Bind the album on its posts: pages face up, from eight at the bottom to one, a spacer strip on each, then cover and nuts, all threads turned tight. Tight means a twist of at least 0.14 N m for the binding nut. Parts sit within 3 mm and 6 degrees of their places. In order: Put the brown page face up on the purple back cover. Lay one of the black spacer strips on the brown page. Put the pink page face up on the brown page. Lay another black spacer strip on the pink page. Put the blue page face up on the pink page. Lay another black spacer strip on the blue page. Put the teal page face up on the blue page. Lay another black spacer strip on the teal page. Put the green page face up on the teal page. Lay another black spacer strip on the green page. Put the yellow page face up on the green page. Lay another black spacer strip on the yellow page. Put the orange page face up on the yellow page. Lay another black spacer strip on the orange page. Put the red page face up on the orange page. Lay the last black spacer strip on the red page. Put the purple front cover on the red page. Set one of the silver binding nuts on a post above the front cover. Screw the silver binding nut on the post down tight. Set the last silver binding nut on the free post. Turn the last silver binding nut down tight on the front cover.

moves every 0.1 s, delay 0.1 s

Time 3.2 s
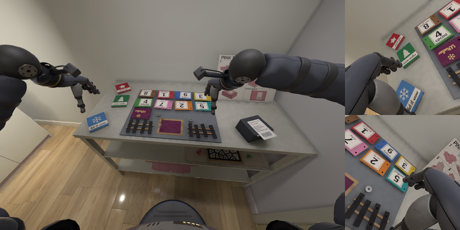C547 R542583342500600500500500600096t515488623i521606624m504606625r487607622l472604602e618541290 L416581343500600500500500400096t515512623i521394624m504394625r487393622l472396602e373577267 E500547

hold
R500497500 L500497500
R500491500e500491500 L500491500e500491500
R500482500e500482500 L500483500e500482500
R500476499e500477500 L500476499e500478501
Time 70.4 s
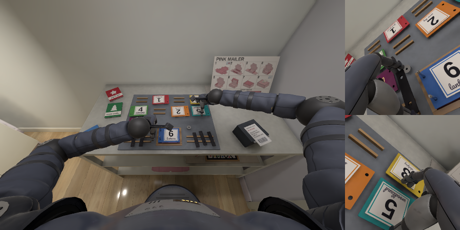C552 R548645374500600501495499600095t515492624i523602625m506602625r490540566l479539559e607568301 L479636327500600501501501400088t516504625i523401626m506402625r490458559l478459553e401603285 E500552

L504500501
L500500500
hold
hold
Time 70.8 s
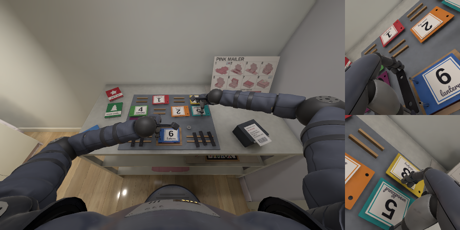C552 R548645374500600501495499600095t515492624i523602625m506602625r490540566l479539559e608568301 L483636328500600501500501400088t516504625i523401626m506402625r490458559l478459553e405604287 E500552

L503501500
L505502500500499500500
L505506500
L504509500
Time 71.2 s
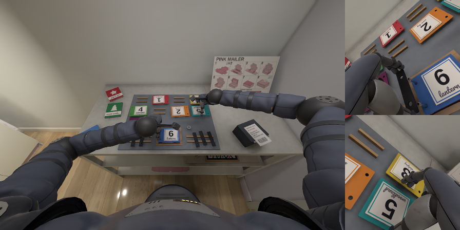C552 R548645374500600501495499600095t515492624i523602625m506602625r490540566l479539559e608568301 L484636328500600501501501400088t516504625i523401626m506402625r490458559l478459553e406605287 E500552

L502511500
L500511500e498501498
L500509500
L500506500
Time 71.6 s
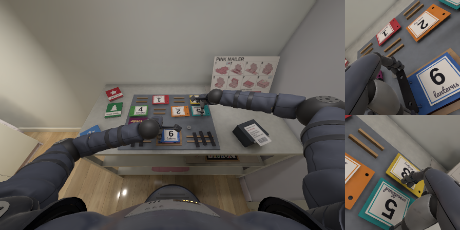C552 R548645374500600501495499600095t515492624i523602625m506602625r490540566l479539559e608568301 L485640328500600501501501400088t516504625i523401626m506402625r490458559l478459553e407606287 E500552

L500503500
hold
hold
R500502500 L500503500t499494501i500501501m500505501
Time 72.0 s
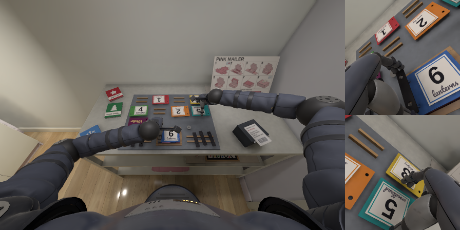C552 R548645374500600501495499600095t515492624i523602625m506602625r490540566l479539559e608568301 L485642328500600501501501400088t516504625i523401626m506402625r490458559l478459553e407607286 E500552

R500505499 L500507500t499493501i500502500m500506500r500500499l500500499
R500510499 L500513499r500499498
R500513500 L500516499t500493501i500502500l500499498
R500513500 L500515500r500499498
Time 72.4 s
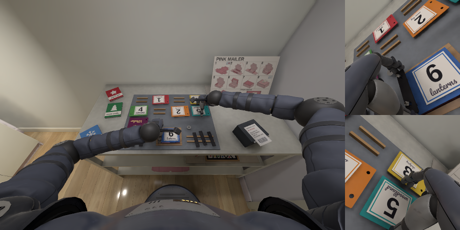C552 R548648374500600501495499600095t515492624i523602625m506602625r490540566l479539559e607569301 L485646327500600501501501400087t515504625i523402626m506403625r490458557l478459552e407608285 E500552

R500511500 L500511500t500494501i500501501m500504501r500500499
R500507500 L500506500t500498500i500501500m500502500r500500501l500501501
R500503500 Lt500501500i500499500m500499500
Lt500502500i500498500m500498500
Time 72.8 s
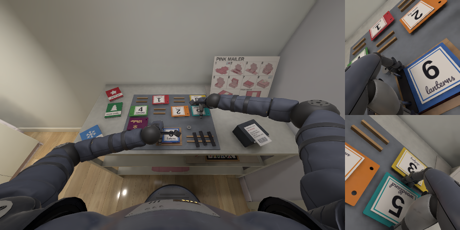C552 R548652374500600501495499600095t515492624i523602625m506602625r490540566l479539559e606572301 L486650328500600501501501400088t515505624i523402626m506402625r490457557l478459552e407609283 E500552

Lt500503500i500496499m500497500
Li500499500
Rt500505500i500495500m500496500 Lm500497500r500501502l501500502
Rt500506500m500495500 Lt500501500i500498499r500500503l501502503
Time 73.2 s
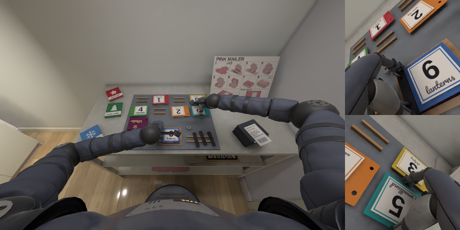C552 R548652374500600501495499600095t515492624i523601625m506602625r490540566l479539559e606572301 L485650328500600501501501400093t515508624i523400626m506399625r490457558l478459552e407609283 E500552

Ri500495500m500495500 Li500498499m500498500r500502505l501502503
Rt500501500i500499500m500499500 Lr500501503l501502503
Rt500506502i500497501m500498501r500500499l500500499 Li501496499l500500502
Rt500510502i500496501m500497500r500500497l500500497 Lr500500502l501500502
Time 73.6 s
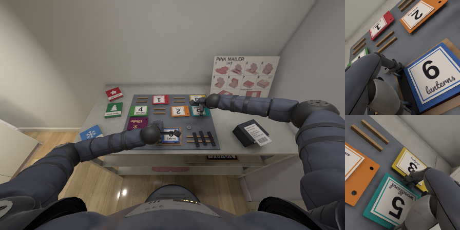C552 R548652374500600501495499600088t515495624i523598625m506598625r490540566l479539559e606572301 L485650328500600501501501400094t515508624i523401626m506397625r490459562l479462556e407609283 E500552

Rl501500497 Lr500501503
Ri500495501m500496500r500500497 Ll501500502
Rr500500497l501501497 Ll500500501
Lr500500501
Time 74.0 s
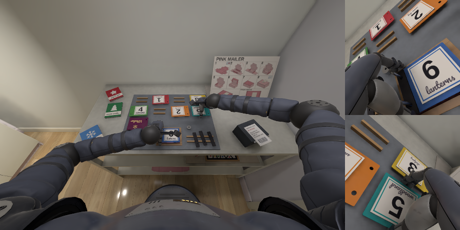C552 R548652374500600501495499600086t515497625i524598625m506598625r490540563l479539556e606572301 L485650328500600501501501400096t515509624i524397625m506397625r490460565l479462559e407609283 E500552

Rr500500497l500500498 Ll500499501
R500499500r500500497l500500498 L500499500t500501500
R500495499 L499495500
R499489498500498500500 L498489502
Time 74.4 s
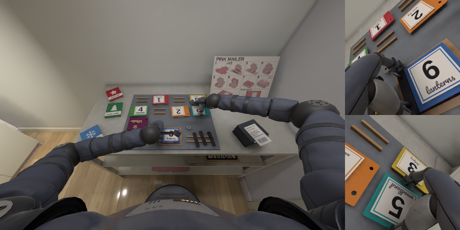C552 R548652374500600501495499600086t515497625i524598626m506598625r490540559l479540553e606572301 L485650328500600501501501400096t515509624i524397625m506397625r490460566l479461560e407609283 E500552

R494478495500490500500r500501498l500501499e508482498 L491479508
R488469489500480500500 L482471515e485481507
R482467483500468500500 L471471524e477475504
R478472478500460500500r499501499l500501499 L464477531t500499501e474475499
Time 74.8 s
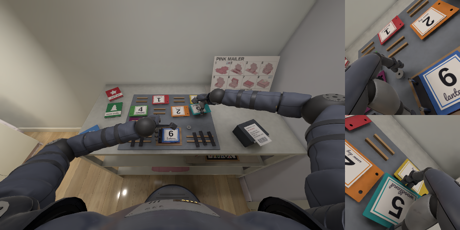C552 R544642370500600501475499597086t515497625i524598626m506598625r490541557l479541552e609566300 L480640332500600501501501400096t515510624i524397625m506397625r490460566l479461560e403605285 E500552

R478483479500460501500e503475500 L465488531i500501500m500501500e477481495
R480493482500464501500 L469496528e481486493
R481498484500466500500t501508501r500502499 L470500526e484488493
R481500483500466500500e499516500 L470500526
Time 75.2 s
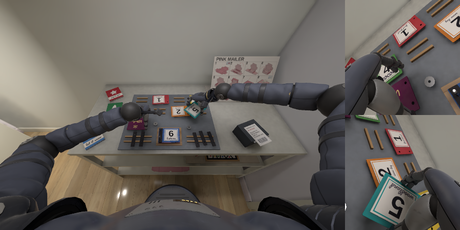C552 R535636362499600501427499568086t515497625i524598626m506598625r490541556l478541551e611556299 L466636345500600501501501400095t515508624i524399625m506398625r490460566l479461560e394596284 E500552

R481500482500465500500e499530499 L470500526
R481501479499462500500 L468500528
R477500478500457500500 L464499532
R474500476500454501500 L464500532
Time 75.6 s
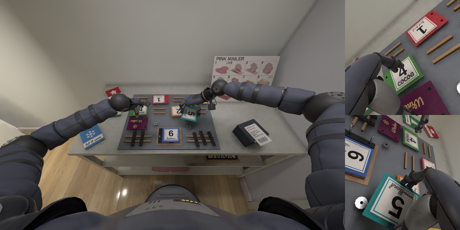C552 R527635354499600500402499520086t516496625i524597626m506598625r490543556l478542551e609564300 L452635357500600501501501400095t515508624i524398625m506398625r490460566l479461560e388591282 E500552

R473500475500453500500e468513518 L468501527
R474500475500453500500e463506520 L478500518
R475500476500453500500e458505520 L490499509501500500500
R475500476500453500500e454505519 L497500503
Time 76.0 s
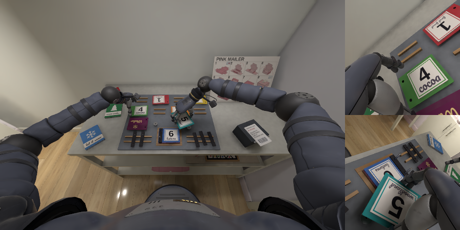C552 R516636343499600499412499453086t516496625i524597626m506598625r490543556l478542551e597570307 L440636367500600501501501400095t515508624i524398625m506398625r490460566l479461560e387588281 E500552

R474500475500453500500e453502516
R475500475500453500500e451500514 L500500499
R475500476500454500500e450497511
R479500479500461500500
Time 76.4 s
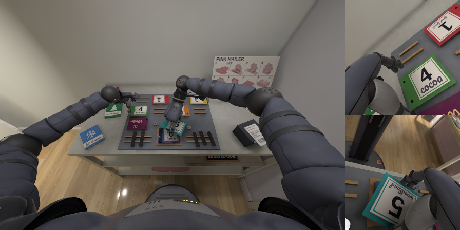C552 R505635332499600499463498407086t516496625i524597626m506598625r490543556l478542551e577571314 L440636367500600501501501400095t515508624i524398625m506398625r490460566l479461560e387588281 E500552

R485500485500471499500
R491500491500483500500
R496500496500493500500
hold
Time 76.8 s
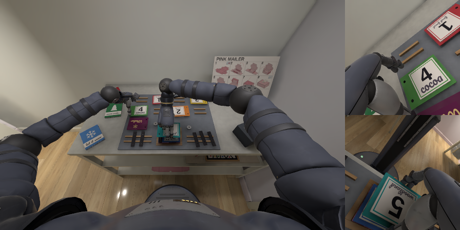C552 R499635327500600498500498400086t516496625i524597626m506598625r490543556l478542551e562571316 L440635367500600501501501400095t515508624i524398625m506398625r490460566l479461560e387588281 E500552

hold
hold
R501501501
R502502502
R502506501t499508501i499495501
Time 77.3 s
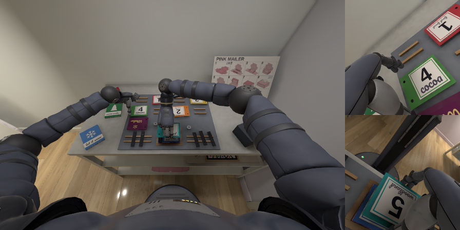C552 R499636327500600498500498400086t516496625i524597626m506598625r490543556l478542551e562571316 L440635367500600501501501400095t515508624i524398625m506398625r490460566l479461560e387588281 E500552

R501509500
R500511500
R500511500
R500509500
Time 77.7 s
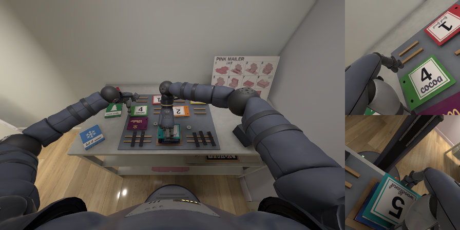C552 R500640327500600498500498400086t515496625i523597626m506598625r490543556l478542551e561573316 L440635367500600501501501400095t515508624i524398625m506398625r490460566l479461560e386588281 E500552

R500506500
hold
hold
hold
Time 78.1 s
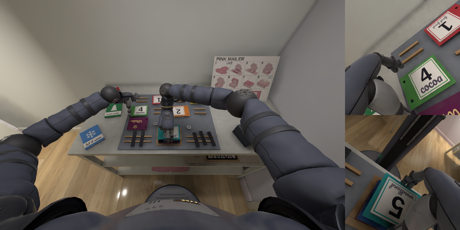C552 R500642327500600498500498400086t515496625i523597626m506598625r490543556l478542551e560575316 L440635367500600501501501400095t515508624i524398625m506398625r490460566l479461560e386588281 E500552

R501503500
R501507500t501507501i500496500m500497500
R500513500r500500501l500500501
R500516500t501506501
R500515500501500500500i500497501r500499501e496504499
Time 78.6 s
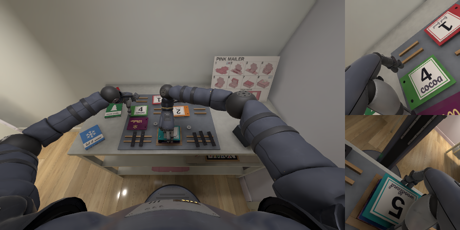C552 R500645327500600498500498400086t515496625i523597625m506598625r490543556l478542551e560576315 L440635367500600501501501400095t515508624i524398625m506398625r490460566l479461560e386588281 E500552

R500510500t500505501m500498500
Rt500502500i500499500m500499500r500500499
R500501499t500499500i500501500m500501500r500501499
Rt500498500i500502500m500502500
